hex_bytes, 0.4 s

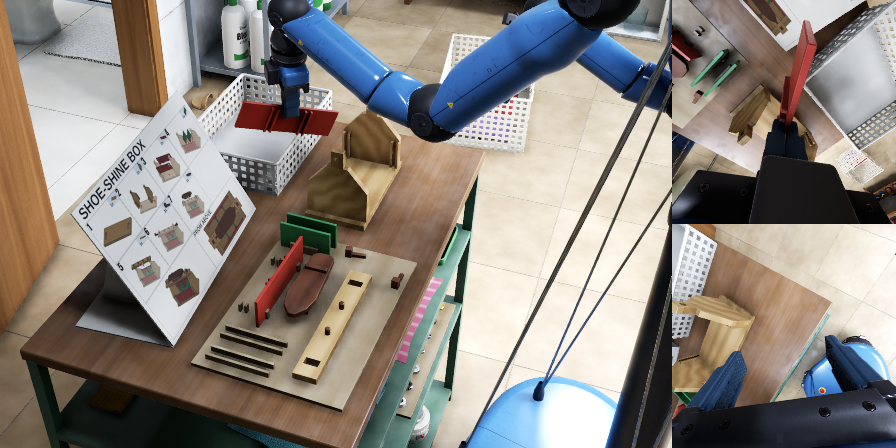R 320 951 1679, -37 91 20, 90 29 33, 94. L -83 898 1521, -2 98 18, -30 -18 94, 5. Base. Camera 1152, 0 61 79, 100 -1 0

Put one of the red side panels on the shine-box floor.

8008008008008008000006B28A09317C4734470FFF800800800
